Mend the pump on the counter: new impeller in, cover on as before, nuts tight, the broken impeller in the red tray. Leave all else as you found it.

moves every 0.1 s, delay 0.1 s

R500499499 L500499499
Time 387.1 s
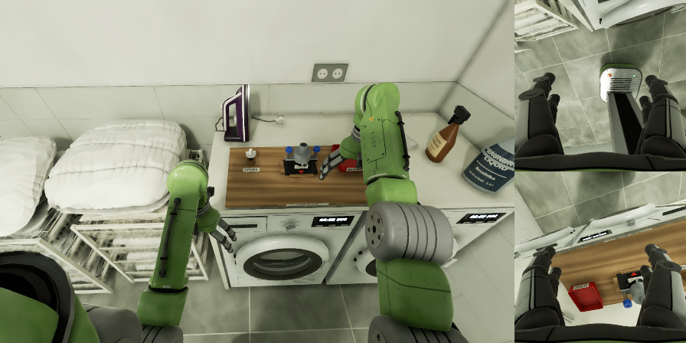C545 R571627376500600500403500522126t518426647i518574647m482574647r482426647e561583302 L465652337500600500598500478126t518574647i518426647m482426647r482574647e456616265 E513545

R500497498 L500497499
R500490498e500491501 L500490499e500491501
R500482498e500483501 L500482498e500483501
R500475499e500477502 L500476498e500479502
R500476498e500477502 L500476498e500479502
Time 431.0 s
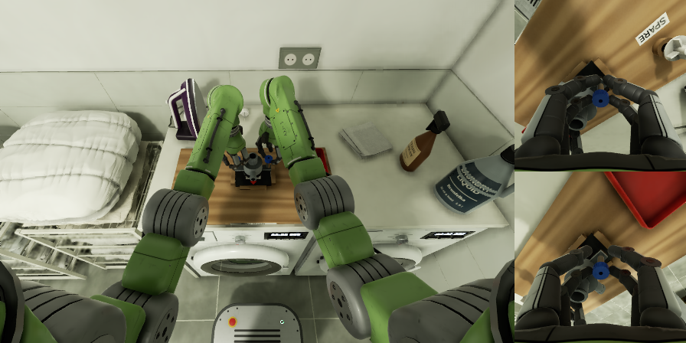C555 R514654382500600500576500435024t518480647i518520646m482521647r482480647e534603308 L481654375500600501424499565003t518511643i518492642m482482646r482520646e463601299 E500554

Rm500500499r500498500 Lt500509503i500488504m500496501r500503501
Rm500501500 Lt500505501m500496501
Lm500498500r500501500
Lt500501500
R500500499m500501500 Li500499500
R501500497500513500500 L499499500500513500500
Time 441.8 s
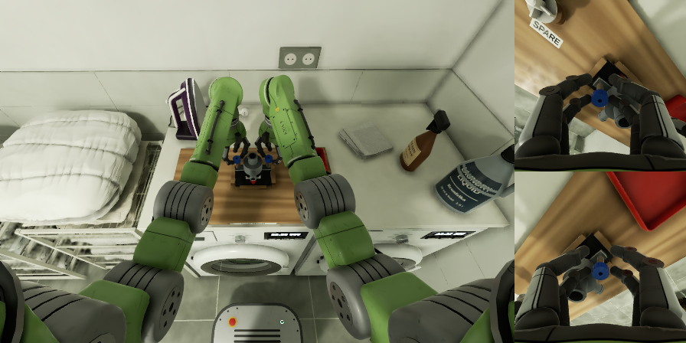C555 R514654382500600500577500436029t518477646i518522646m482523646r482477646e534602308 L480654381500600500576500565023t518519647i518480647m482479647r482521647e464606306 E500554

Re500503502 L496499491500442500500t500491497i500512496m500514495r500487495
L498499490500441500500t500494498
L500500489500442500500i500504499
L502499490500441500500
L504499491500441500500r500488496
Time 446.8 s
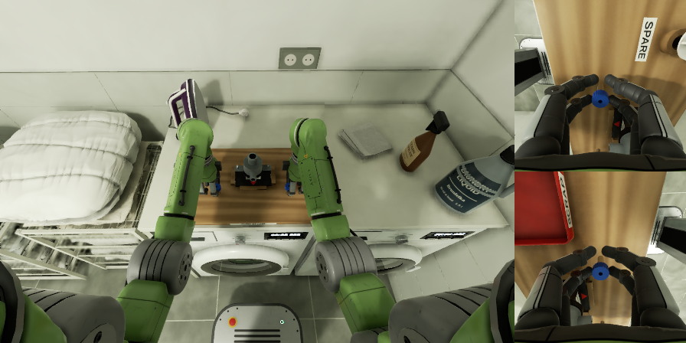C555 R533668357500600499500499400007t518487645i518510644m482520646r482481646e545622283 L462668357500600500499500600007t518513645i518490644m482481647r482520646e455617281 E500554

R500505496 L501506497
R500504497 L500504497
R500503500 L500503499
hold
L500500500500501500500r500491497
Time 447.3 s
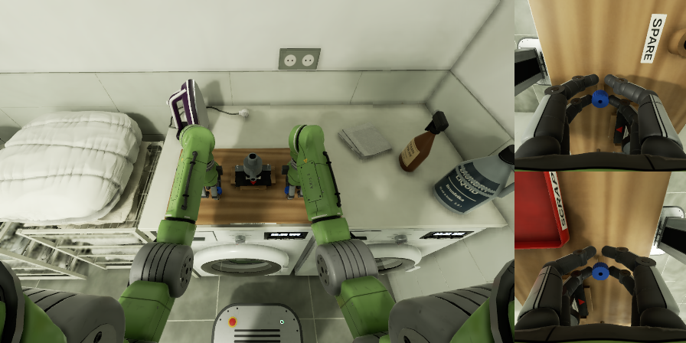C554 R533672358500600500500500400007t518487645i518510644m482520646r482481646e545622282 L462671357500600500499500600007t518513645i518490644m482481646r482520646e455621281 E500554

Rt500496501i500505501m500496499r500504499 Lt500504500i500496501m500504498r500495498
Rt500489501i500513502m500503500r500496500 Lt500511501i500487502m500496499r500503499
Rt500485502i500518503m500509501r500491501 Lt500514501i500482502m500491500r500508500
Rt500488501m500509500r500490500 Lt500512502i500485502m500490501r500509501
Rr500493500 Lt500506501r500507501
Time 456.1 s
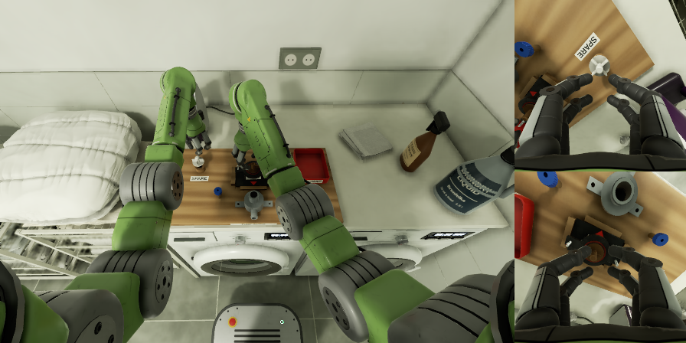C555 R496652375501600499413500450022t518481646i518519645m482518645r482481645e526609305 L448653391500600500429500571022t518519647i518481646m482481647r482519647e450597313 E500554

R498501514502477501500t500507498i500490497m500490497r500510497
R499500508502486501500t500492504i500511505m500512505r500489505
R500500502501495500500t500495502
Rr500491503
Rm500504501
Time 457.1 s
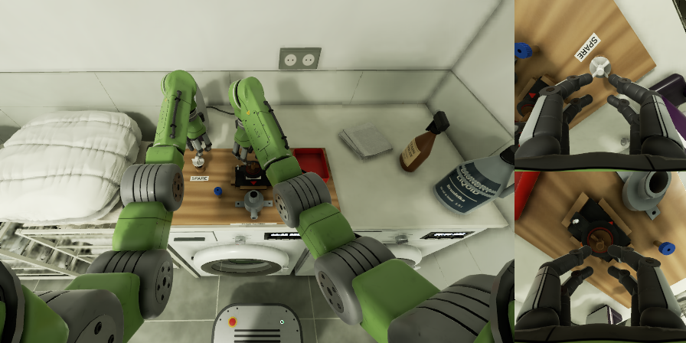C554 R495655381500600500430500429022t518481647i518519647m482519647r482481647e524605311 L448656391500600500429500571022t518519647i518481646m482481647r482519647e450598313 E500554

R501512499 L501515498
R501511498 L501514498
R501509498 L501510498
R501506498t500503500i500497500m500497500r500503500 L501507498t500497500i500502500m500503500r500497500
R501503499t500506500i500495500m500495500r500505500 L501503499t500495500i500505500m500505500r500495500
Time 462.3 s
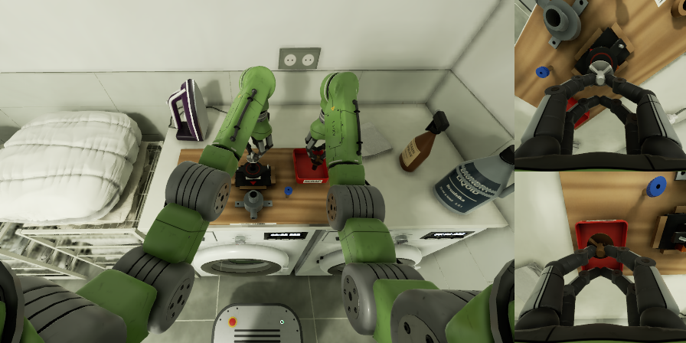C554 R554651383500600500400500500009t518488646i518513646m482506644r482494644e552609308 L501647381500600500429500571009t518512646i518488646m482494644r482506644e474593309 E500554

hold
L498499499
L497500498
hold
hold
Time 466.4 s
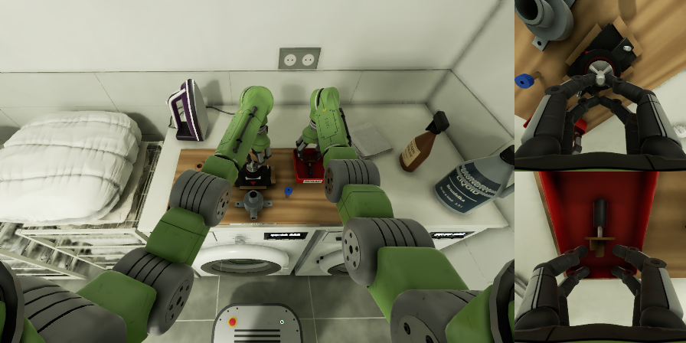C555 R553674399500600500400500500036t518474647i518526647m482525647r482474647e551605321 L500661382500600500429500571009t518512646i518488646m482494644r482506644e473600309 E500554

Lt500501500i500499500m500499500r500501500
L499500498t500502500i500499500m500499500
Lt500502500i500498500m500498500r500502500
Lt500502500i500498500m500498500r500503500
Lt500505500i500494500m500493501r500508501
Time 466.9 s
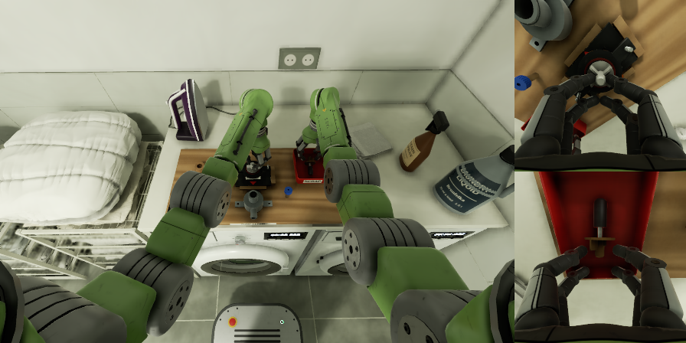C554 R553674399500600500400500500036t518474647i518526647m482525647r482474647e551605321 L500662382500600500429500571013t518515646i518486646m482492644r482507644e473601309 E500554

Lt500505500i500495500m500491502r500510502
Lm500491502r500509502
Lr500506501
Li500499500m500496501r500504501
hold
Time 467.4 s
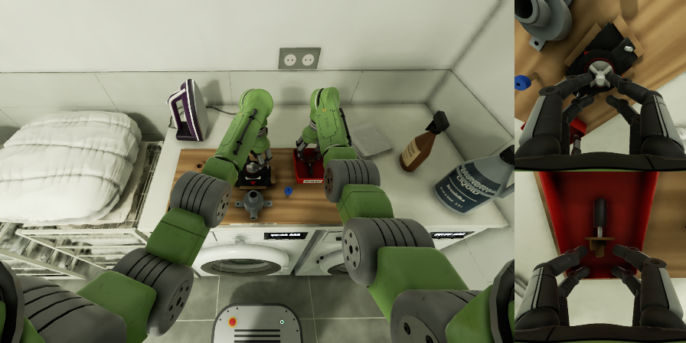C555 R553674399500600500400500500036t518474647i518526647m482525647r482474647e551605321 L500662382500600500429500571023t518520646i518480646m482482646r482518646e473601309 E500554

L500499498
hold
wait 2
R499487498 L499489498t500506500i500494500m500494500r500506500
R499474497 L498478498t500507500i500493500m500493500r500507500
R498461497 L495468497
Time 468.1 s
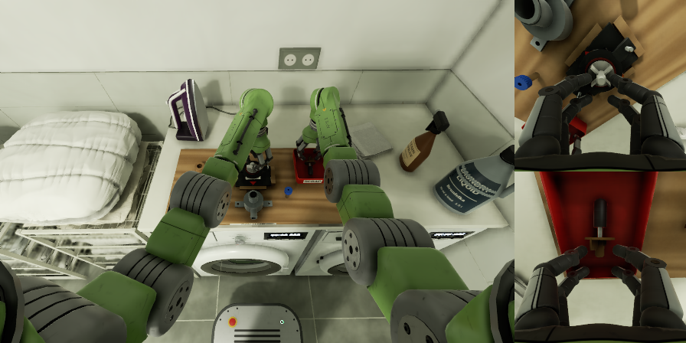C555 R553672399500600500400500500036t518474647i518526647m482525647r482474647e551604321 L500661381500600500429500571026t518521646i518479646m482479647r482521647e473600308 E500554

R496455494500499500500t500497500i500503500m500503500r500497500 L489465494500501500500
R484458484t500492500i500508500m500509500r500492500 L473474489500505500500
R470469471t500487500i500513500m500514500r500487500 L457489483499509500500
R460484462t500485500i500515500m500516500r500485500 L448498481499514500500
R455495459 L446502481500517500500e475518483
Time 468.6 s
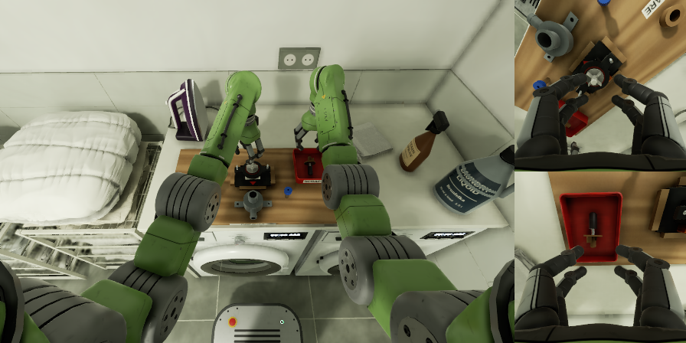C555 R547652393500600501400500499050t518467647i518533647m482533647r482467647e548604316 L489648378500600500434500575038t518527646i518473647m482473647r482527647e467597303 E500554

R454501458 L447504481500518500500
R456502459 L449504482499519500500
R457503459 L452503483499519501500
R456503459 L454503484500519501500
R457502459 L459503486500518501500
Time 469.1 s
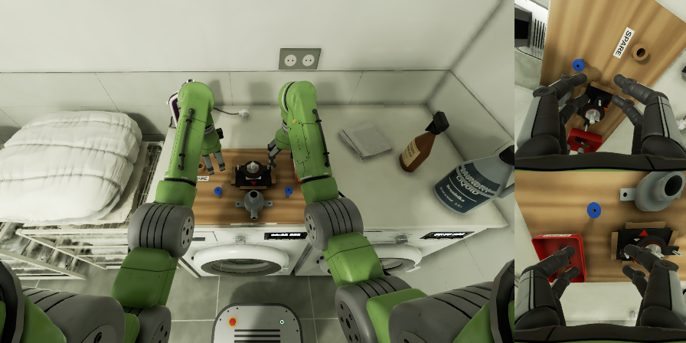C554 R524652372500600501400500499071t518456647i518543647m482544647r482457647e539613299 L462649369501600500463500593038t518527646i518473647m482473647r482527647e456606294 E500554

R459502460 L464502488499518501500
R463502465 L471501491499518500500
R469502470 L479501494500517500500
R476501477499499500500 L489500497500511501500
R482501482 L498500498
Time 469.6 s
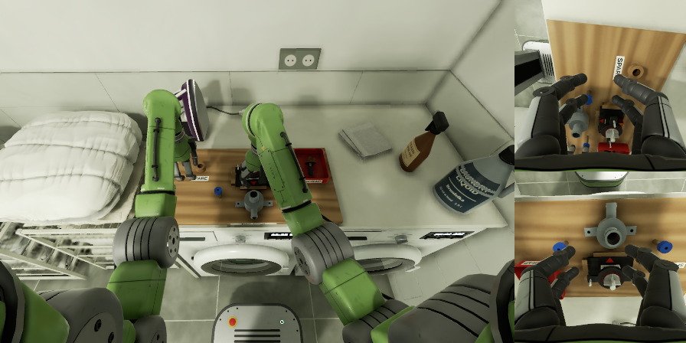C554 R503652353501600501400501499071t518456647i518543647m482544647r482457647e533617287 L444651364501600500496500600038t518527646i518473647m482473647r482527647e449610290 E500554

R491500490
Re503482493
R501500498
hold
hold
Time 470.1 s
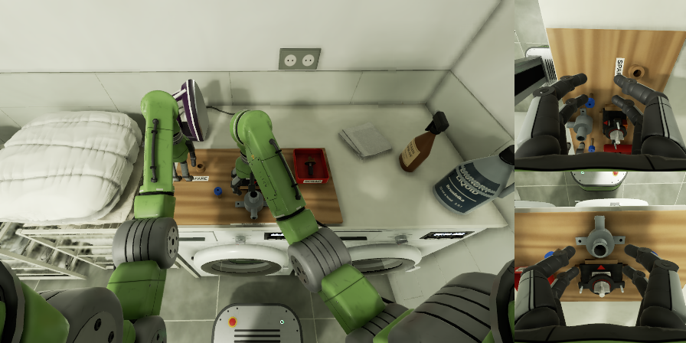C554 R498653348501600500400501498071t518456647i518543647m482544647r482457647e532618284 L443651364500600500500500600038t518527646i518473647m482473647r482527647e449610290 E500554

hold
R501500499 L501499499
R502500500 L502499499
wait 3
R501509499
R501520499e502512498
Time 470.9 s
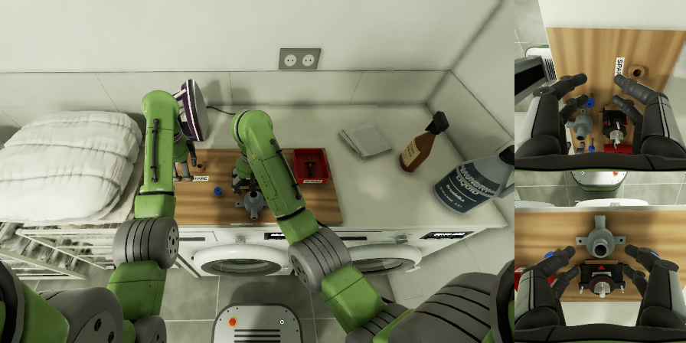C554 R498653349501600500400501498071t518456647i518543647m482544647r482457647e532618285 L443651364500600500500500600038t518527646i518473647m482473647r482527647e449610290 E500554

R501528499e503512495
R501531499
R501530499
R501526500t500503500i500497500m500498500r500503500
R501520500t500505500i500494500m500494500r500506500
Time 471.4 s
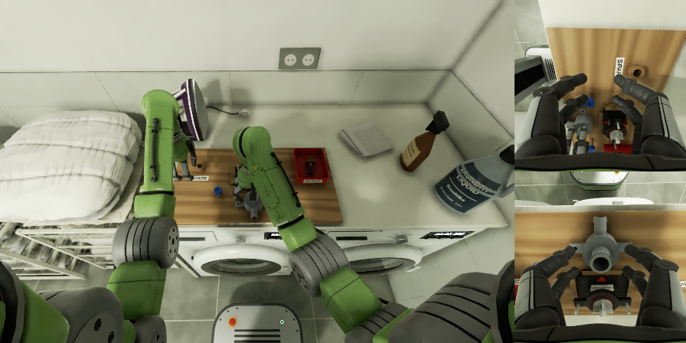C554 R499667349501600500400501498071t518456647i518543647m482544647r482457647e533625283 L443650364500600500500500600038t518527646i518473647m482473647r482527647e449610290 E500554

R500514499t500515498i500478497m500478497r500522497
R500507498t500503500i500497500m500497500r500503500
R501502498t500504500i500501500m500499500r500501500
Rt500512498i500481496m500482496r500520496
Rt500527493i500461487m500461487r500539487
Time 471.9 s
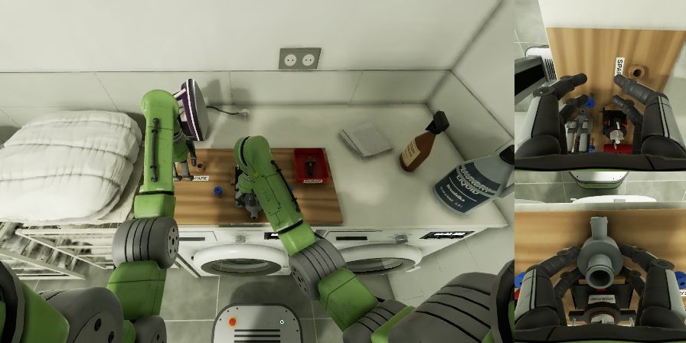C554 R498674349501600500400501498057t518464646i518537647m482537647r482463647e533628282 L443650364500600500500500600038t518527646i518473647m482473647r482527647e449610290 E500554

Rt500536486i500448475m500448475r500552475
Rt500530489i500456481m500455481r500545480
Rt499523493i500465488m500464488r500537487
Rt499515496i500475493m500473493r500528492
R501497499t499509498i500483496m500482496r500519496
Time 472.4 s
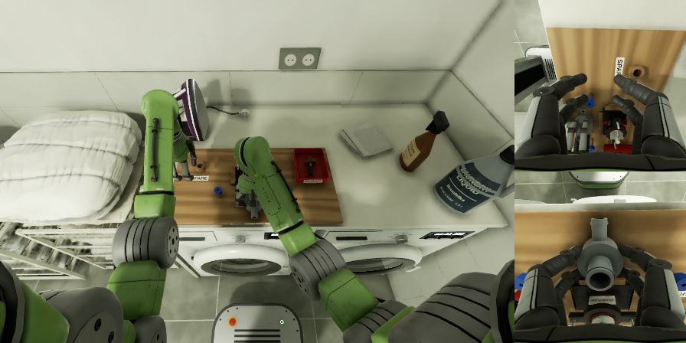C554 R499674349501600500400501498049t519468646i518533646m482534646r482466646e533628282 L443650364500600500500500600038t518527646i518473647m482473647r482527647e449610290 E500554

R501490499t499506499i500487497m500485497r500516497
R500480499i500488498m500486498r500515497
R500468499t499509498i500486497m500484497r500518496
R500458500t499512498i500482496m500481496r500522495
R500452505i500481495m500479495r500523494
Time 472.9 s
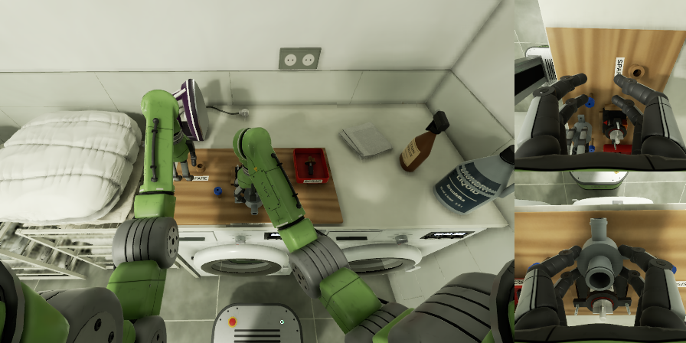C554 R498664349500600500400500498051t519466646i518533646m482535646r482465646e533625282 L443650364500600500500500600038t518527646i518473647m482473647r482527647e449610290 E500554

R501452512500499500500
R500464528i500482496m500480496r500521496
R499480543t499510498i500483497m500482496r500520496
R499493548i500484497r500519496
R499500545t499509498i500485497m500483497r500518496
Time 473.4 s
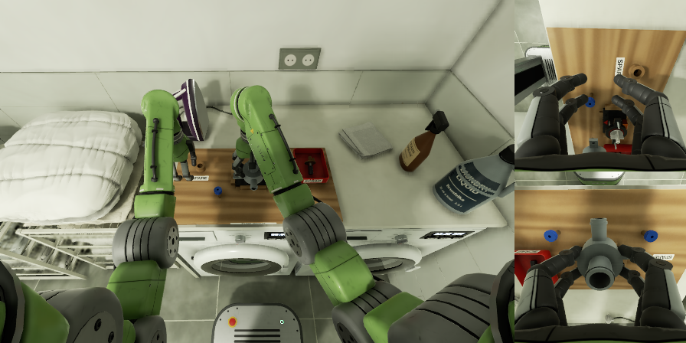C554 R498646364501600500400501497051t519466646i518533646m482535646r482465646e529609295 L443650364500600500500500600038t518527646i518473647m482473647r482527647e449610290 E500554

R499506537501499501500m500484497
R500510527
R501514513
R501515503m501483496
R501510499
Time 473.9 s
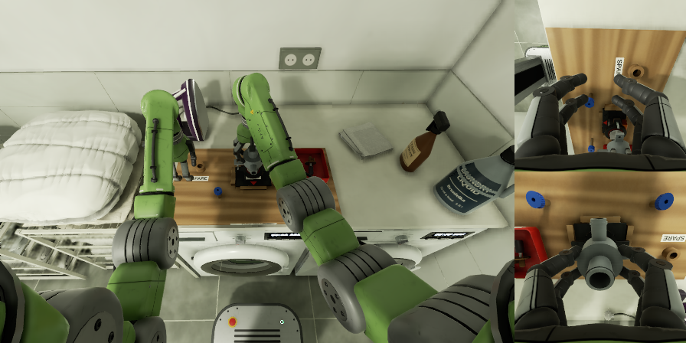C555 R498651378500600499400500496051t519466646i518533646m482535646r482465646e526606308 L443650363500600500500500600038t518527646i518473647m482473647r482527647e449610289 E500554

hold
hold
R501500498500501500500
R501501498
R501503498500501500500
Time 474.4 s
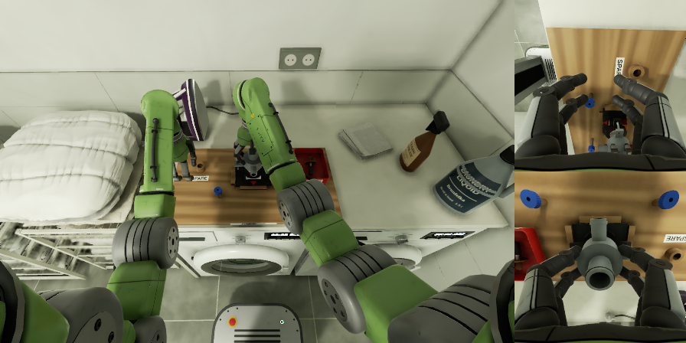C554 R498653378500600500400500497051t519466646i518533646m482535646r482465646e526608308 L443650363500600500500500600038t518527646i518473647m482473647r482527647e449610289 E500554

R501504499
R501504499 L501499499
R501504498
Rt500510498i501484496m501482496r501519496
R501500499
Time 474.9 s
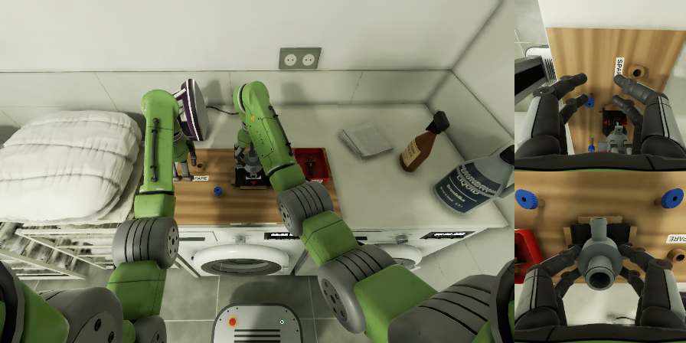C554 R498656378500600500400500498051t519466646i518533646m482535646r482465646e526610308 L443650364500600500500500600038t518527646i518473647m482473647r482527647e449610289 E500554

R501499499
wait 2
Ri501485497m501483497r501519496
R501501499
R501505499
R501507499t499509498i501485497m501483497r501518496
R501508498
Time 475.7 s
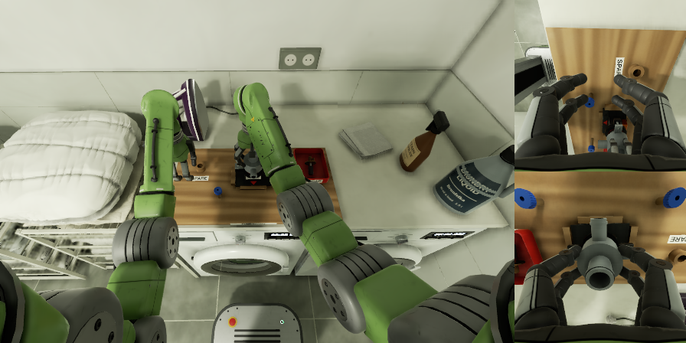C554 R498657378500600500400500498051t519466646i518533646m482535646r482465646e526610308 L443650364500600500500500600038t518527646i518473647m482473647r482527647e449610289 E500554

R501506498
R501505498
Rt500505499i501492499m501491499r501509499
R501501499t501500500i500499500m500499500r500500501
R501501499t500499500i500501500m500501500r500499500
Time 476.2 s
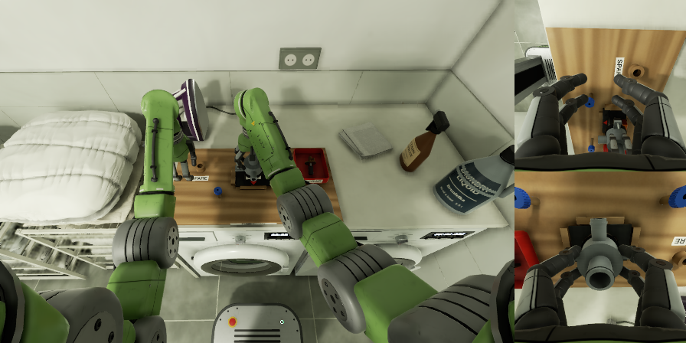C554 R498660378500600500400500498051t519466646i518534646m482535646r482465646e526612308 L443650364500600500500500600038t518527646i518473647m482473647r482527647e449610290 E500554

Rt500498500i500502500m500502500r500499500
Rt499498500i500502500m500502500r500499500
Rt500497500i500503500m500503500r500498500
Rt499492500i500508500m500507500r500492500
Rr500493500
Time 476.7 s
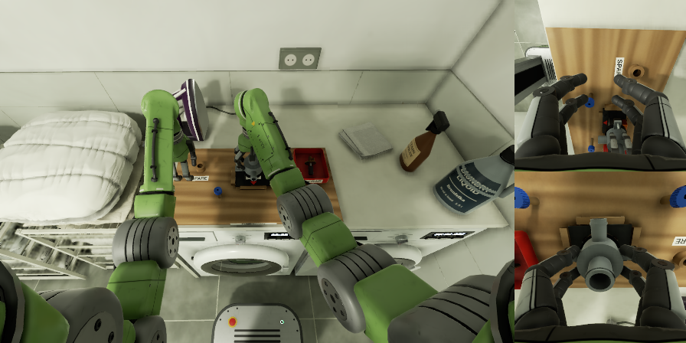C554 R498661378500600500400500498057t519463646i518536646m482538647r482462647e526612308 L443650364500600500500500600038t518527646i518473647m482473647r482527647e449610289 E500554

Rr500496500
hold
R501497498
R501487499
R501475499
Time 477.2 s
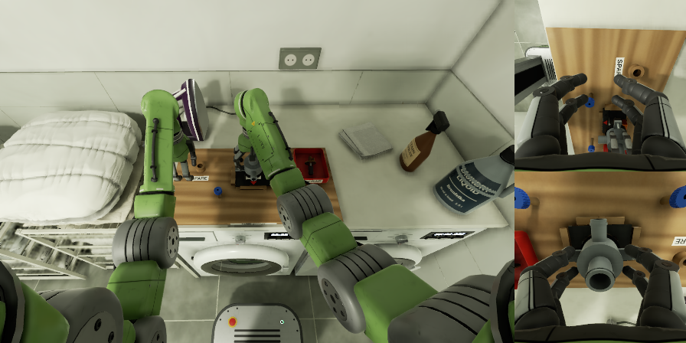C554 R498660378500600500400500498071t518456646i518543646m482544647r482456647e526612308 L443650364500600500500500600038t518527646i518473647m482473647r482527647e449610289 E500554

R504461496
R509455492500497500500t500503501i500497500m500497500r500502500
R526467481500483500500t500509501i500491500m500492500r500508500
R544485469500468500500t500512500i500488500m500488500r500512500 L502499498
R553498463499458499500t500512500i500488500m500488500r500512500 L509503495
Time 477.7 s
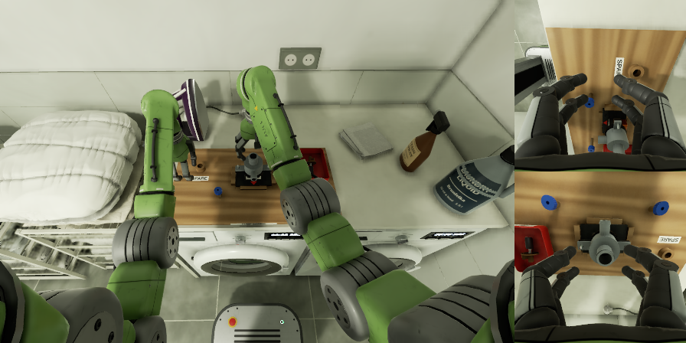C555 R503643375500600501401500487065t518459647i518541646m482541647r482458647e529605305 L444651363500600500500500600038t518527646i518473647m482473647r482527647e449610289 E500554

R555504463499455499500t500501500i500498500m500497500r500503500e516499480 L518507492e506502493
R552510466499454499500t500511498i500485497m500485497r500515497 L524512490
R547517471500454500500t500503500i500498500m500498500r500503500 L527515490
R532528483499454499500t500506499i500492499m500492499r500509499 L527515489
R516535495499455499500t500518494i500475491m500475491r500526491 L524512491
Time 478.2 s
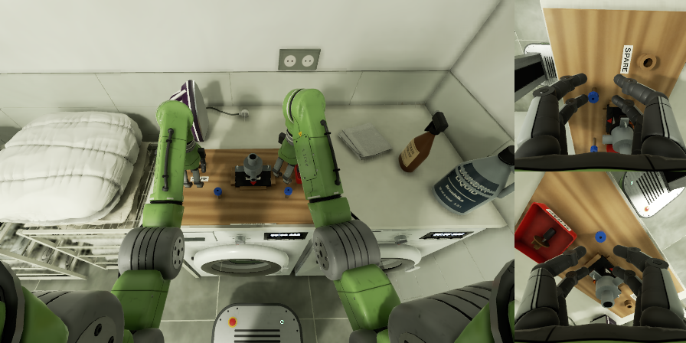C554 R529647358499600501441500419035t518474646i518525645m482526645r482474646e543610285 L452656360500600500500500600038t518527646i518473647m482473647r482527647e452613286 E500554

R505534502500461499500t500499501i500501501m500501501r500499501 L519511493
R501526503500469499500t500495502m500507502r500493502 L515509494
R500514501500482500500r500485504 L508504496
R500504499
L500499498
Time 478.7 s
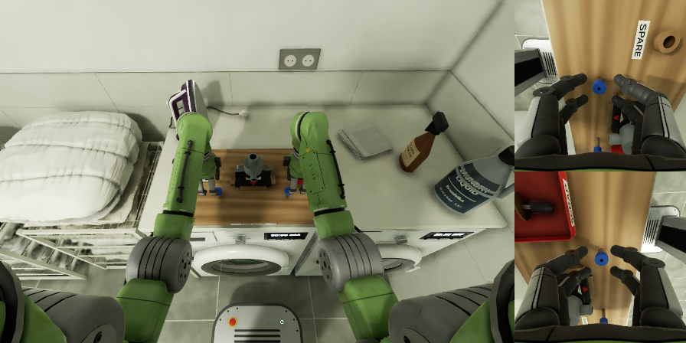C554 R534662357500600499500499400034t518474647i518525646m482525646r482476646e545615282 L462662357500600500500500600038t518527646i518473647m482473647r482527647e455616282 E500554

hold
R500500499 L500500499
R500504499 L500504499
R500508498 L500508498
R500512498 L500512497
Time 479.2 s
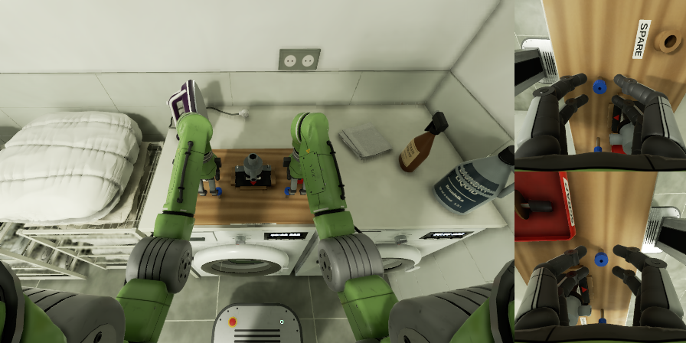C554 R534663357500600500501500400037t518473647i518527647m482527646r482473646e545616283 L462662357500600500500500600038t518527646i518473647m482473647r482527647e455616282 E500554

R501514498 L501514498
R501514498 L500513498
R500512498 L500511499
R500509499 L500510499
R500507499t500504500i500497500m500498500r500502500 L500507499t500498500i500503500m500503500r500497500
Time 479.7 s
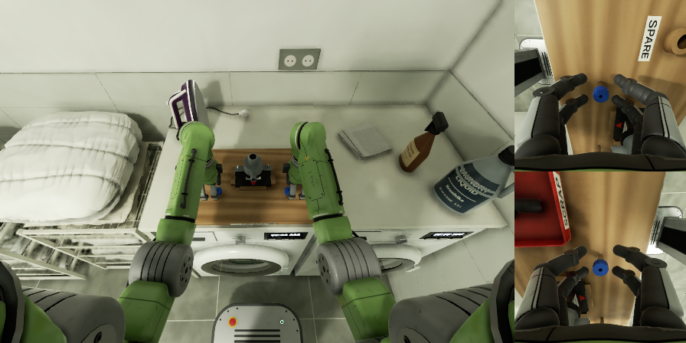C554 R534670357500600500500500400037t518473647i518527647m482527646r482473646e545620282 L462669356500600500500500600038t518527646i518473647m482473647r482527647e455620281 E500554

Rt500509500i500491500m500492500r500508500 Lt500492500i500508500m500508500r500492500e500507500
Rt500511500i500489500m500489500r500512500 Lt500489500i500512500m500511500r500488500
Rt500506500i500495500m500490500 Lt500497500i500505499m500505499r500495499
Rt500504500i500495500m500499500r500501500 L500499499t500499500i500501500m500501500r500499500
Rt500502498i500497498m500496498r500504498 Lt500497500i500503500r500500499
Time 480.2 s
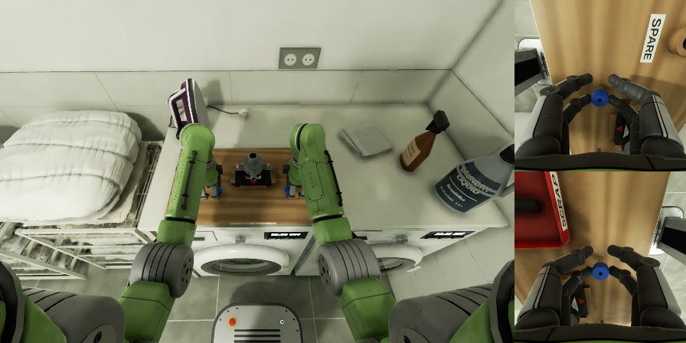C554 R534670357500600500500500400018t518484647i518518647m482520647r482480647e545620281 L462670356500600500500500600020t518518646i518482646m482480647r482520647e455621281 E500554

Rt500502499 Lt500496499i500505499m500506498r500494498
Rt500501499i500498499 L500499499500501500500
Lr500494499
Lr500494499
Lm500505499
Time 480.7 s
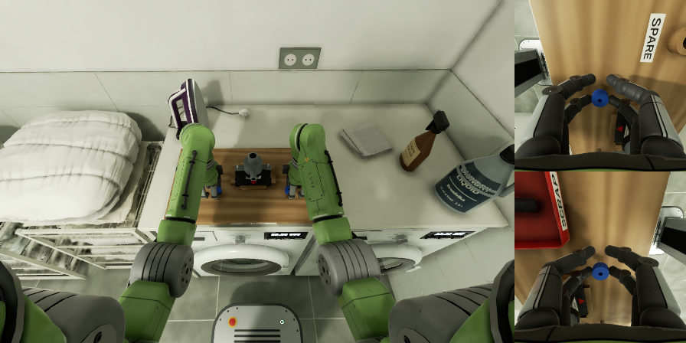C554 R534671357500600500500500400013t518486646i518515645m482520646r482480647e545620281 L462670356500600500500500600013t518516646i518486645m482480646r482520646e455621281 E500554

hold
hold
R500490499 L500490499
R500478499 L500479499501499500500
R500466499 L500467499
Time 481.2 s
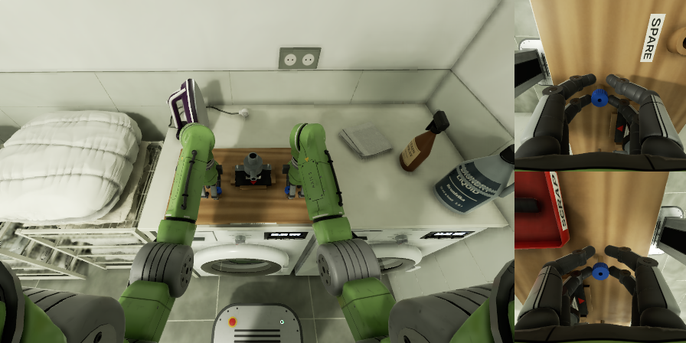C554 R534669357500600500500500400013t518486646i518514645m482520646r482480647e545619281 L462669356500600500500500600013t518516645i518486645m482480647r482519647e455620281 E500554

R498459501 L502460500
R491457510 L508457509
R483461520 L515460520
R476475530 L522474530
R473490535 L525489535
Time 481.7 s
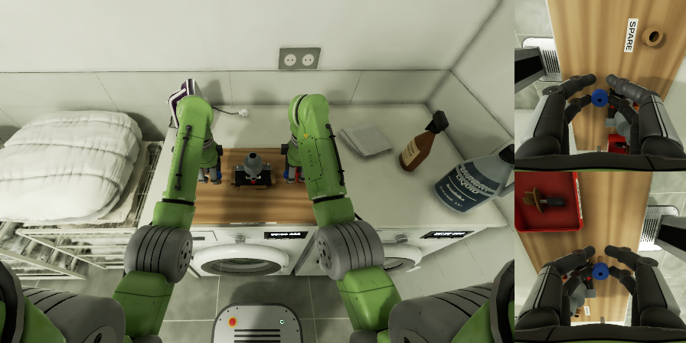C554 R530649362500600500500500400013t518486646i518514645m482520646r482480647e543608289 L465649361500600501500499600013t518516645i518486645m482480647r482519647e456608288 E500554

R474497533 L524498532
R478499527501500500500 L521499526
R483500518 L516500518
R488501510 L511501511
R494501504 L506501504
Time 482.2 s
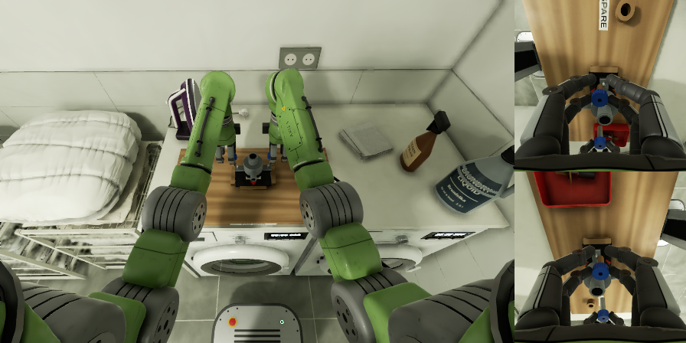C555 R518647377501600499500499400012t518486646i518514645m482520646r482480647e536601303 L477646376500600500500500600013t518516645i518486645m482480647r482519647e462601301 E500554

hold
hold
L500500499
hold
hold
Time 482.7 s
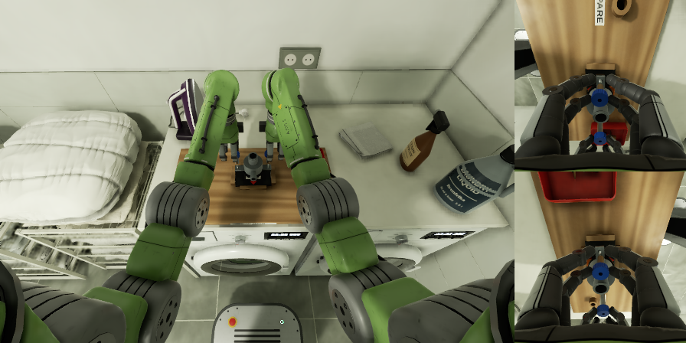C554 R516647379500600500500500400012t518486646i518514645m482520646r482480647e535602306 L479647378500600500500500600013t518516645i518486645m482480647r482519647e463601304 E500554

hold
hold
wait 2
R501503499 L500502499
R501506499 L500505499
R501507499 L500506498
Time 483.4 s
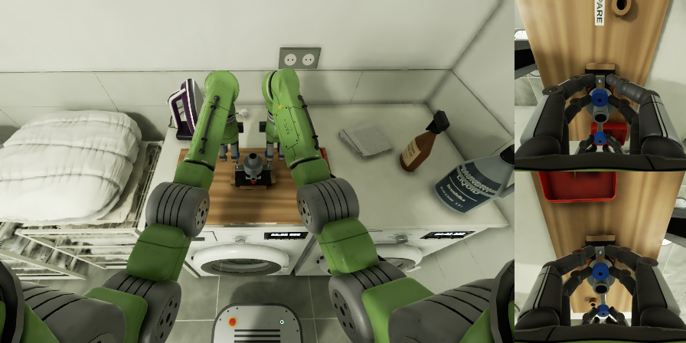C554 R516648379500600500500500400012t518486646i518514645m482520646r482480647e535602306 L479647378500600500500500600013t518516645i518486645m482480647r482519647e463602304 E500554

R500505499 L500506498
R500504499 L500505499
R500504498 L500504499
R500504498 L500503499
R500503499 L500503498
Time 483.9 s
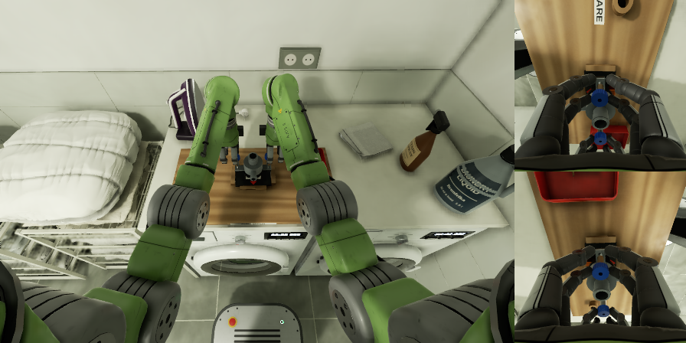C554 R516651379500600500500500400012t518486646i518514645m482520646r482480647e535604305 L479651378500600500500500600013t518516645i518486645m482480647r482519647e463604303 E500554

R500501499
hold
hold
hold
R500501502500476500500 L501502495500476500500
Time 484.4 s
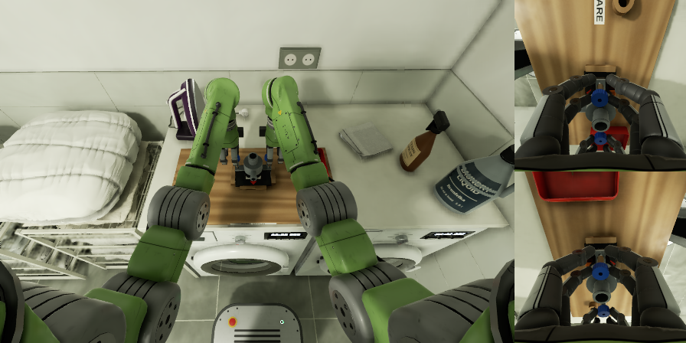C554 R516652379500600500500500400012t518486646i518514645m482520646r482480647e535605305 L479652378500600500500500600013t518516645i518486645m482480647r482519647e463604303 E500554

R499504506500451500500 L502504491500451500500
R497504507500442500500 L504505490500442500500
R496504505501445500500 L505504492500446499500
R497502503501465500500 L503502495500466500500
R499500499500492500500 L500500497500491500500
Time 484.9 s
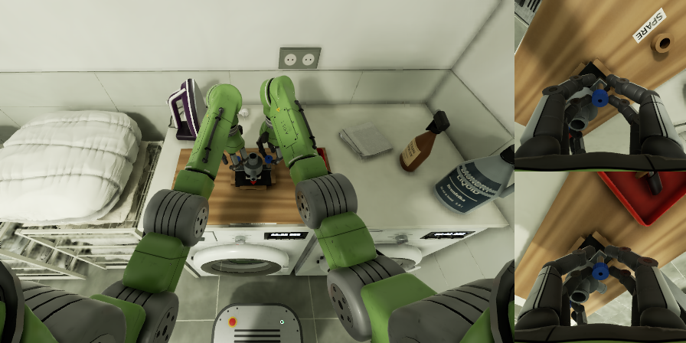C554 R515655382500600500575500433012t518486646i518514645m482520646r482480647e534601307 L480654375500600500426500567013t518516645i518486645m482480647r482520647e463602299 E500554

R502499495500523500500 L498500501500522500500
R504499492501546500500 L495500504500546500500
R504499491501557500500 L496499506500557500500
R503499490500559501500 L498499507500559500500
R501500490500559501500e501506499 L499500507500559500500e502510512
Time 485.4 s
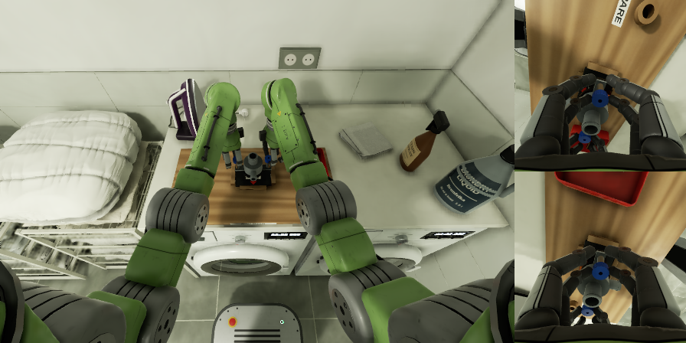C554 R516654380500600501520501402012t518486646i518514645m482520646r482480646e535604306 L479654377500600500480500598013t518516645i518486645m482480647r482520647e463604302 E500554

R499500490500558500500 L501500507500559500500
R496499490499558500500 L504499506500558500500
R495499492499555500500m500496499 L505499505501555500500
R497499495500535500500t500497500i500503500m500498499r500501499 L503500503501535500500t500502501i500497501m500502500r500497499
Rt500493501i500507501m500502500r500497500 L501499500500513500500t500506501i500493501m500498500r500501499
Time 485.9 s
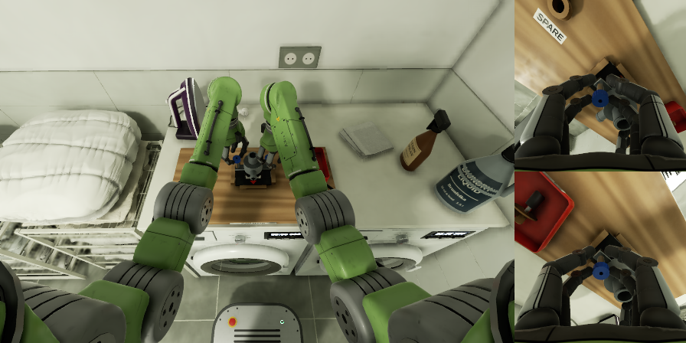C554 R515654376500600500426500433013t518486646i518514645m482521646r482481646e535609303 L480653381500600500574500567013t518516645i518486645m482481647r482520647e464607307 E500554

R500499499500502500500t500490501i500510501m500504500r500495500 Lt500509501i500490501m500495500r500505500
Rr500495501 Li500491501m500494500
Lm500496500r500504500
Rr500498500 Lr500502500
Ri500501500
R500499499500496500500t500502500i500499500m500498500r500502500 L500499498501495500500i500501500m500501500r500499500
